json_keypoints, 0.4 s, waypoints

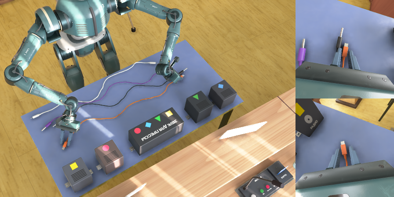R 531 -393 16, 44 -48 -76, -73 -68 1, 28. L 483 350 18, -3 65 -76, 100 4 -1, 21. Base. Camera 1434 -545 1639, -46 33 -82, 53 84 4
{"right": {"points": [478.9, -335.4, 106.9, 548.8, -377.1, 15.5, 513.7, -409.5, 15.9]}, "left": {"points": [487.1, 271.6, 109.0, 503.7, 350.6, 17.9, 462.7, 348.9, 18.1]}, "base": [0.0, 0.0, 0.000]}

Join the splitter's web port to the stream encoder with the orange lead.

{"right": {"points": [480.1, -336.7, 103.6, 540.0, -386.4, 11.7, 524.3, -401.2, 11.9]}, "left": {"points": [487.5, 272.4, 104.7, 493.3, 350.2, 12.9, 473.2, 349.4, 13.2]}}
